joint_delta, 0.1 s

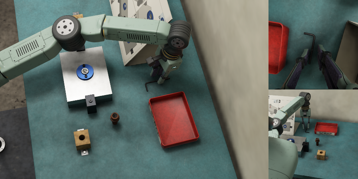R joints -21 103 87 45 76 110 141, 856 -35 30, -19 -4 -98, -21 98 0, 24. Torso joints 520. Base. Camera 552 -738 1443, 13 42 -90, 98 -21 4

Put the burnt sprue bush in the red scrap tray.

R503504499494499505502500 B500500500
